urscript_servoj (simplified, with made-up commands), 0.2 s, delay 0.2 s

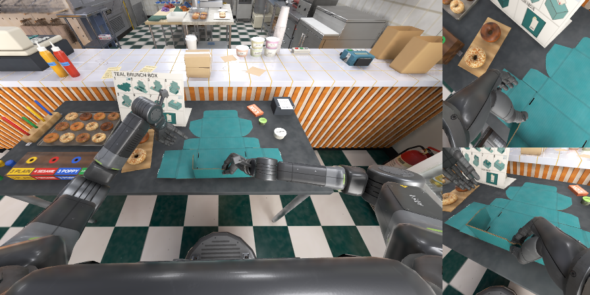R joints 53 43 -88 115 22 -43 100, 399 -22 78, -9 57 -82, 100 7 -6, 0, tips 16 36 122, 21 48 124, 5 49 124, -13 49 121, -27 49 109. L joints 44 30 -35 93 41 -98 106, 534 183 150, 6 -61 -79, -40 -74 54, 70, tips 15 -4 124, 21 -89 125, 4 -89 125, -12 -90 122, -27 -91 109. Torso joints 369. Base. Head -1 51. Camera 70 -1 654, 62 -1 -78, -2 -100 0
right: servoj([0.9306, 0.7529, -1.5437, 1.9998, 0.3827, -0.7510, 1.7469])
right: rq_move(255)
right: set_thumb([0.016, 0.036, 0.122])
right: set_index([0.021, 0.048, 0.124])
right: set_middle([0.005, 0.049, 0.124])
right: set_ring([-0.013, 0.049, 0.121])
right: set_little([-0.027, 0.049, 0.109])
left: servoj([0.7630, 0.5218, -0.6090, 1.6265, 0.7138, -1.7050, 1.8511])
left: rq_move(69)
left: set_thumb([0.015, -0.004, 0.124])
left: set_index([0.021, -0.089, 0.125])
left: set_middle([0.004, -0.089, 0.125])
left: set_ring([-0.012, -0.090, 0.122])
left: set_little([-0.027, -0.091, 0.109])
set_torso([0.369])
set_base([0.000, 0.000, 0.0000])
set_head([-0.0212, 0.8935])

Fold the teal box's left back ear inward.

right: servoj([1.0314, 0.7852, -1.5267, 2.1169, 0.4940, -0.8503, 1.7421])
right: set_thumb([0.020, 0.069, 0.105])
right: set_index([0.019, 0.030, 0.114])
right: set_middle([0.005, 0.040, 0.119])
right: set_ring([-0.012, 0.043, 0.119])
left: servoj([0.9913, 0.3285, -0.5992, 1.0027, 0.7216, -1.6768, 1.8342])
left: set_thumb([0.015, -0.005, 0.124])
set_base([0.000, 0.000, 0.0001])
set_head([-0.0191, 0.8933])
